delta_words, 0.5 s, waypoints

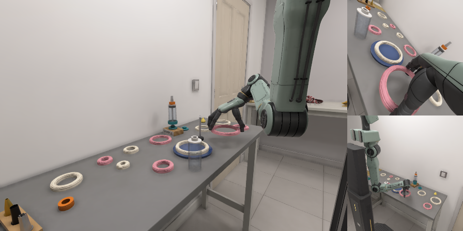R 255 250 786, -6 100 2, -98 -7 19, 115, tips 20 -23 142, 27 129 147, 5 130 147, -16 123 145. Camera 329, -1 22 98, 100 3 0

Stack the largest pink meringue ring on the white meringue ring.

R left 105 up 1 near 58 ccw 14t499504501i500494501m500496501r500499500
